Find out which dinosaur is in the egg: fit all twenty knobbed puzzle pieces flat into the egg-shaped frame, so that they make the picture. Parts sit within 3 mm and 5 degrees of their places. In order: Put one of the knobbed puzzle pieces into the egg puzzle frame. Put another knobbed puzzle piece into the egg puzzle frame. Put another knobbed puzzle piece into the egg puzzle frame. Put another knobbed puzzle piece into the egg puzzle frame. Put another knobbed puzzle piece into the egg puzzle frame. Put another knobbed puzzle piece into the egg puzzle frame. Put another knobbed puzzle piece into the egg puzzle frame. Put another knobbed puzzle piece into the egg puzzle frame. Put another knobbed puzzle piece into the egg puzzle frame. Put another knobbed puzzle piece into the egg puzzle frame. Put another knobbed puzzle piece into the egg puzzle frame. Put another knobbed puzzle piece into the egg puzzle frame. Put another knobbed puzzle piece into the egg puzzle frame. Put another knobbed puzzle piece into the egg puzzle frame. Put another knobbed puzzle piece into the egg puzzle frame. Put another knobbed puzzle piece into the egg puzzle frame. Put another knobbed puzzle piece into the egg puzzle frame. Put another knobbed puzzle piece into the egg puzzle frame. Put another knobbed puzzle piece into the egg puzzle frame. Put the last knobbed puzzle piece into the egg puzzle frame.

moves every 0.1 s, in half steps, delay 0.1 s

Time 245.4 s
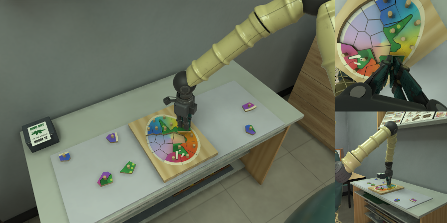C547 R506717429501600501547499588005e594576421

R475518471498490501500
R489518488
R496518498
R500512500
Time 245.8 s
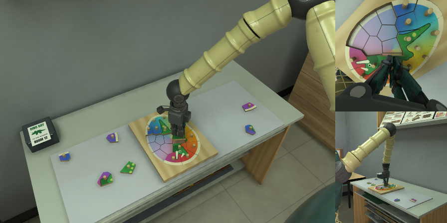C547 R501721424501600500541500591005e586578420

R500508500
hold
R500500500
R503498500
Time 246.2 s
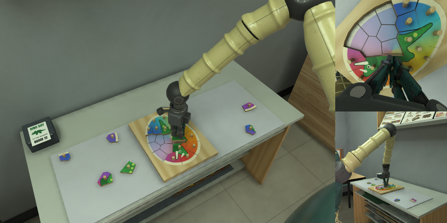C547 R501723424500600500541500591005e585579420

hold
R500500500
hold
R500504500
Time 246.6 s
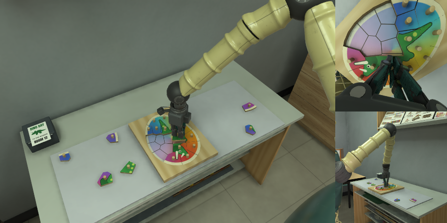C547 R501723424500600500542500591005e585579420

R500512500
R500518500
R500520500
R502516499
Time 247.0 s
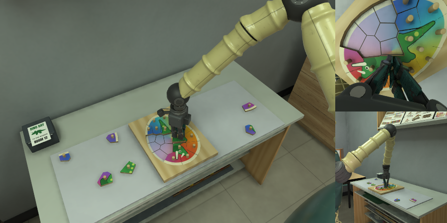C547 R501726424500600500542500591005e584580421

R503510500501500502500
R504506502e505504506
R502502499
hold
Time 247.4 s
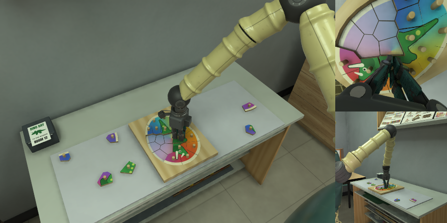C547 R502728424500600500542500591005e583581421

hold
R499500498500500500509
R500500500
hold
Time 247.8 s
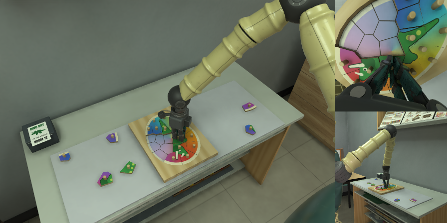C547 R502728424500600500542500591009e583582421

hold
R500490500
R500470500
R496460495500496500500
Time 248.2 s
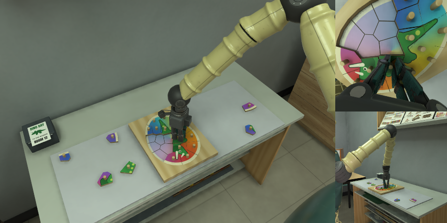C547 R502727424500600500542500591015e584581421

R485462489500490500500
R467474478499478498509
R450480467499462498500
R429486453500446500500e466524504
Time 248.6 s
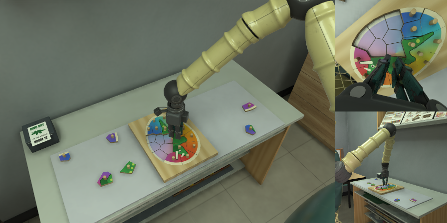C547 R497719421500600500530500595015e585579420

R412490442500434500500e450534504
R403496436500428500500e438540502
R401498436500426500500e432542499
R401506433498426501500e428548494
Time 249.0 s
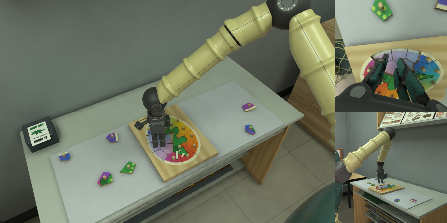C547 R478717408501600500480500598024e574585420

R401516433498426501500e423556491
R408522437500432503500e426556488
R420522445500442503500e436550487
R440522459500456503500e448544490
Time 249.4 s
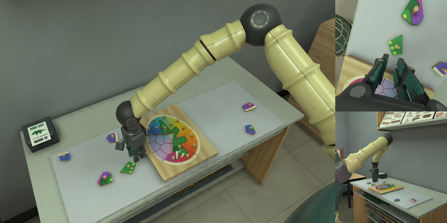C547 R457721394500600500433500575024e558597418

R462524475500470500500
R481520487500484500500
R493510495
hold
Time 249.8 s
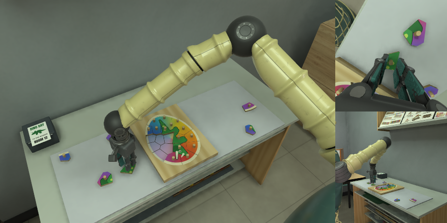C547 R450725389501600500420501560024e549604416

hold
R500500500
hold
R504500502
hold
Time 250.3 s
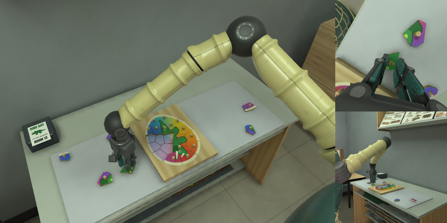C547 R450725389500600500420500560024e549605416

hold
hold
R499510498
R499520498500500500496
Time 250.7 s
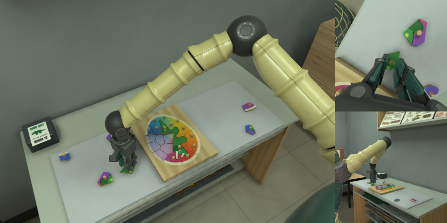C547 R450725389500600500420500560024e549604416

R499524498
R500520500
R500512500
R500506500501500502487
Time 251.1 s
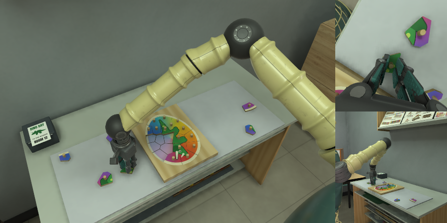C547 R450730389500600500420500560020e547607416

R499502498
hold
hold
R499496498
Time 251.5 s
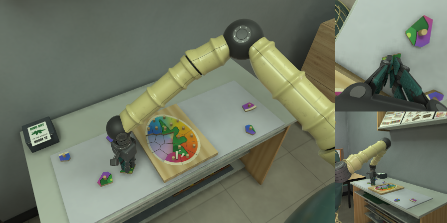C547 R450731389500600500420500560006e547607415

R499480498
R502460499e515486505
R507452505500510500500e522476504
R513454512499524498500
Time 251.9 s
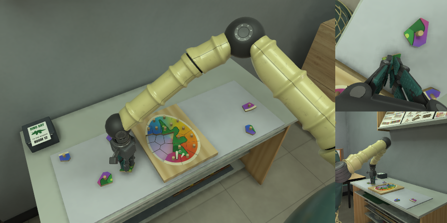C547 R450726389500600501420499560006e549605416

R523462520499544498500
R534470529500564500500
R544480538500584500500e534452494
R551486546500598500500e535450491
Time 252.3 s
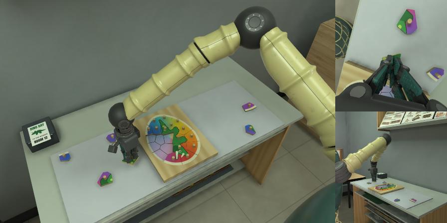C547 R455718393500600500443500582006e554596415

R554492549500604500500e532448485
R554494546500604500500e527450479
R557496546500606500500e523452475
R556496549502606499500e519452470
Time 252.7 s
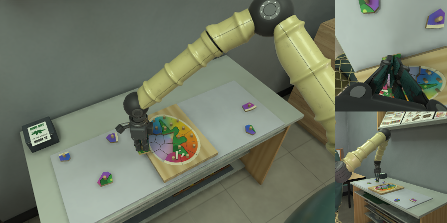C547 R466716403499600500515500599006e562585412

R555498550502606499500
R554500549500606500500
R554500546499604498500
R554502546499602498500e499468466
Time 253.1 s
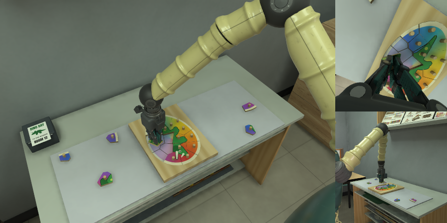C547 R478716414499600500582501557006e565575405

R547506541502592499500e496478471
R538512534502574499500
R525516523502552499500
R518518514502532499500
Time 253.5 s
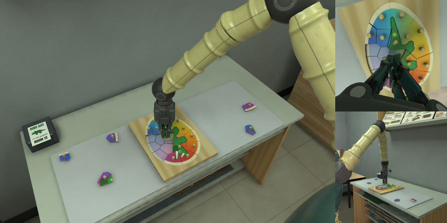C547 R488718423499600500600501493006e565570399

R508518506500514500500
R503518500
R500514500
R499508498
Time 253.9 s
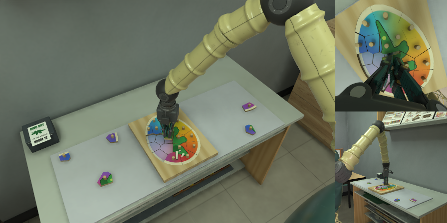C547 R491722425499600500598500478006e562571398

hold
hold
hold
R499508498502502499500
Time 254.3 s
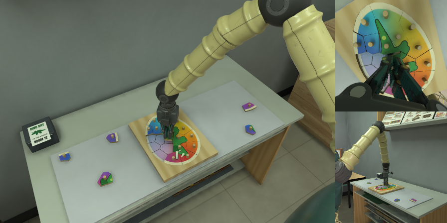C547 R490723425500600500598500478006e562571398

R499516498502504499500
R499520498500504500500
R503518500
R504514502
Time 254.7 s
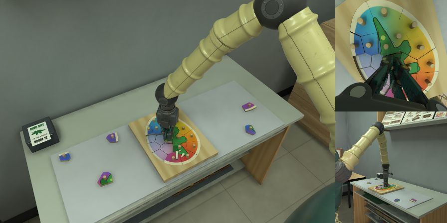C547 R490726425500600500597500476006e559573398

R504510502
hold
R501500502
hold
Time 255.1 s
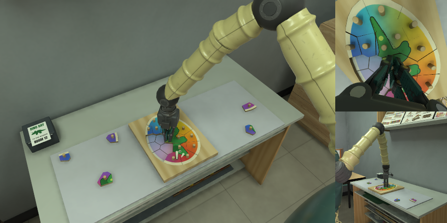C547 R491728425500600500597500476006e559574399

R501500502
R500500500500500500509
R500500500
hold
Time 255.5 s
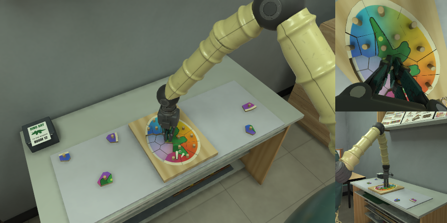C547 R491728425500600500597500476014e559574399

hold
R500496500
R500480500
R502464499500498500500
R510460502500494500500
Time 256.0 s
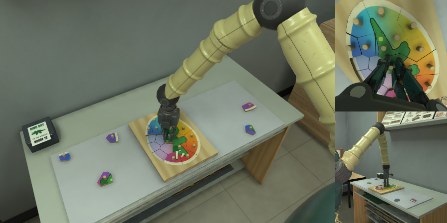C547 R491727426500600500597500476015e560573398

R525468510500490500509e540482512
R548478524500482500500
R571484536500472500500
R593488546500462500500
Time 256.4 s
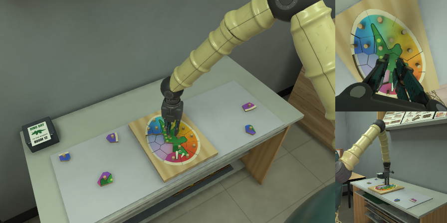C547 R497720428500600500599500484024e568568400

R609492554499454498500e611496557
R616496555499452498500e621504559
R617496557500452500500e624506550
R616496555502452499500e625510545
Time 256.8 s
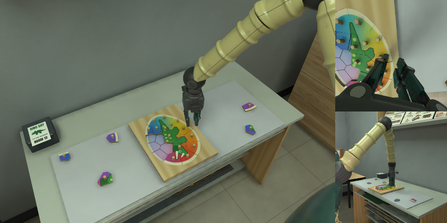C547 R519718440499600500599501516024e591567412

R616496555500452497500
R617500557499454498500
R618500558500454500500
R617500557502452499500e632530520
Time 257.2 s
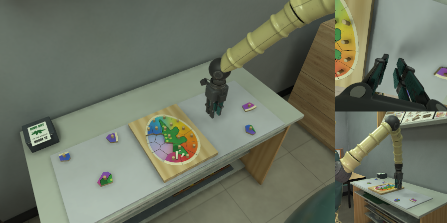C547 R544717452499600500587501550024e620570421

R614502557502452499500e631538518
R615512558500452497500e625546515
R614522557500454497500e614550511
R600524550502460499500e595548505
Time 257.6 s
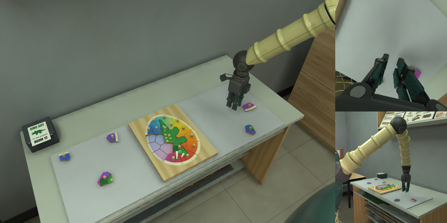C547 R569718465499600500563501578024e649579425

R581520541502466499500e575538500
R558520526502476499500e545530503
R534522518502486499500e521520506
R515514511e504510505
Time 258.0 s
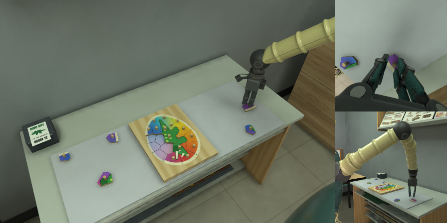C547 R587724474499600499541501591024e667588426

R504502502500498497500e498502501
hold
R499498498
R500502500
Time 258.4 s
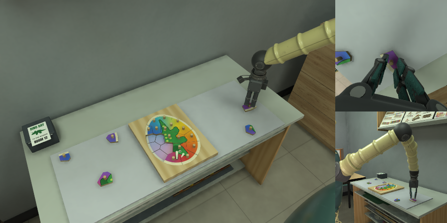C547 R589725475500600500538500592024e668590427

R497510500
R497518500500500500496
R497520500
R500518500
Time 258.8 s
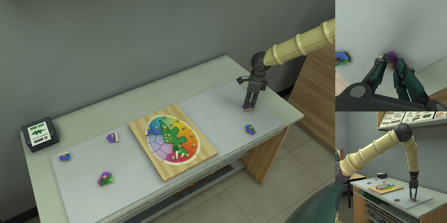C547 R589728476500600500538500592021e667591428

R500512500
R499506498503500500487
R499502498
R499500498500500500500
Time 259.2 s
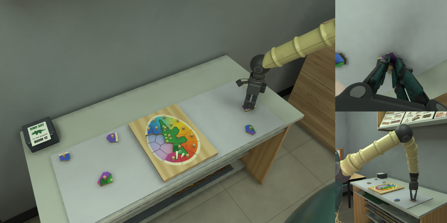C547 R589731476500600500538500592008e665592429

hold
R500496500
R502478499
R497460497e517486485
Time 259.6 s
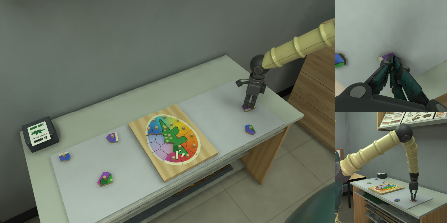C547 R589731476500600500538500592006e665591429

R489452491500504500500e510480484
R477454483500508500500e491472484
R454460469500516500500e467464487
R431468455500524500500e440458492
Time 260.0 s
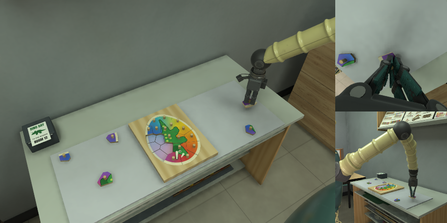C547 R587722474500600500541500591006e666587426

R409478439499530498500e412454494
R394482431500534500500e393452493
R388488428500536500500e382454490
R387492426500538500500e376458487
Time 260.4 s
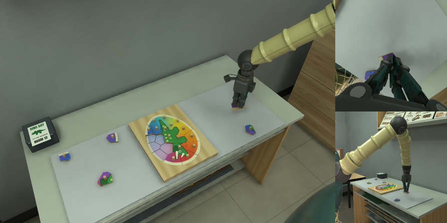C547 R568716462500600500560500580005e648577423

R387496426498538501500e375466479
R386496425500538503500e376470474
R386496425500538503500e376474468
R384498426498538501500e375478464
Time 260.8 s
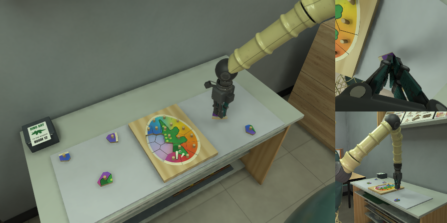C547 R544715445501600501580499560005e620568418

R386500428498538501500e379486460
R388500428501538502500e385490455
R388500428501538502500e388494449
R386500428500538503500
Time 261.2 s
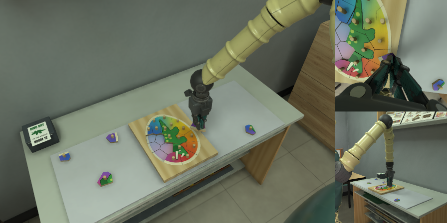C547 R520716429501600501594499535005e592564409

R386502428498536501500
R388504431498536501500
R402510437500532503500e411512448
R420516448500528503500e426516458
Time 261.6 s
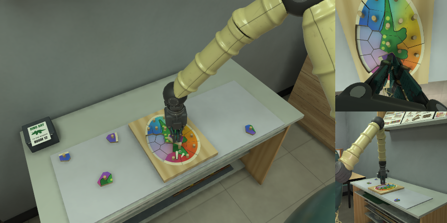C547 R495716413501600500600499508005e568564395

R443516465500520503500e446516473
R466516479501512502500e466514485
R485516492e482512497
R494516500e489512502
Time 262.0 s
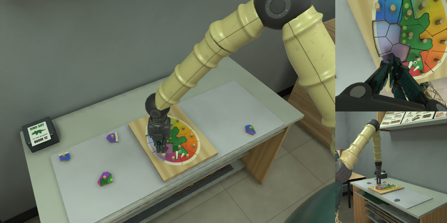C547 R483720404501600500600499492005e555568388

R498514501498500501500e495508504
R500508500
hold
R503500500
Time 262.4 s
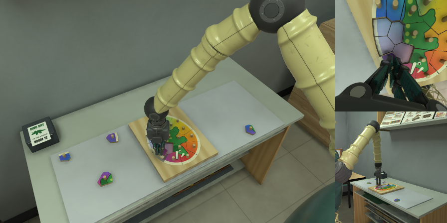C547 R482723404500600500600500492005e554570388

hold
R501500502
hold
R500506500
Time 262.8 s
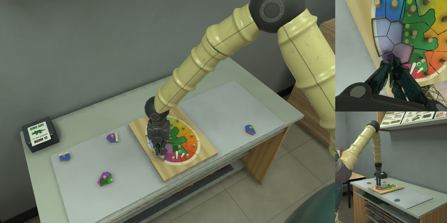C547 R482723404500600500600500492005e554570388

R499514498500502500500
R499520498
R499518498
R500514494
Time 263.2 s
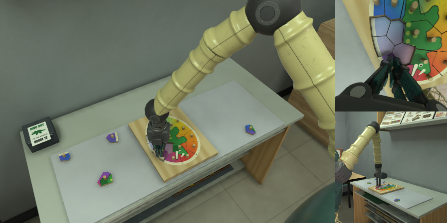C547 R482726404500600500600500491005e552571388

R501510492
hold
hold
R500500497
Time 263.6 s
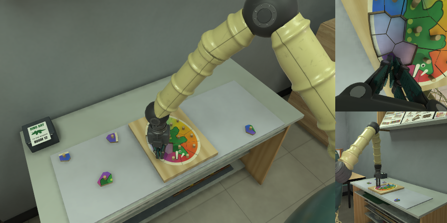C547 R482728403500600500600500491005e550572388

hold
hold
hold
R500500500500500500509
hold
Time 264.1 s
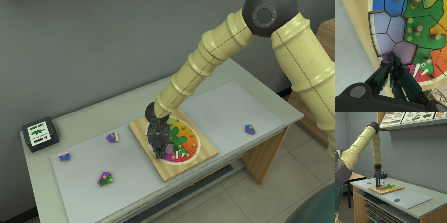C547 R482728402500600500600500491005e550572388

hold
hold
R501490502
R500472500
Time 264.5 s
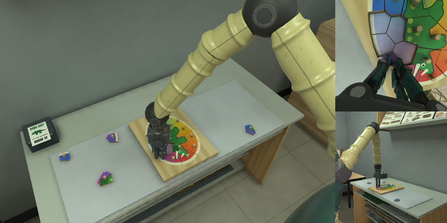C547 R482728402500600500600500491015e550572388

R500454500500500500509
R499446498
R499452498
R500466500e521484500
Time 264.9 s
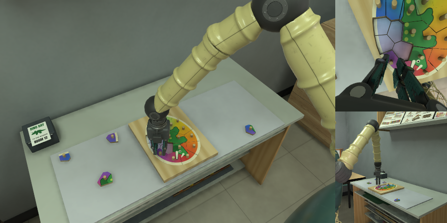C547 R482720402500600500600500491024e555567386

R501480502
hold
hold
hold
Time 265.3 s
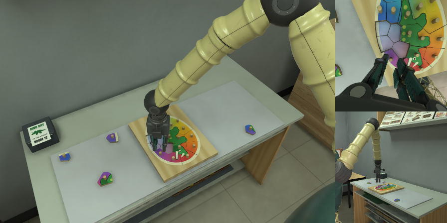C547 R482715403500600500600500491024e558565386

hold
B500500502
B500500511
B500500528
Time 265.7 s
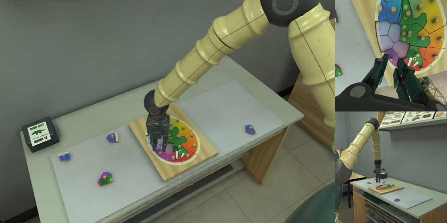C547 R482715402500600500600500491024e558565386

R497500497 B500500544
R496500495 B500500553
B500500552
B500500542
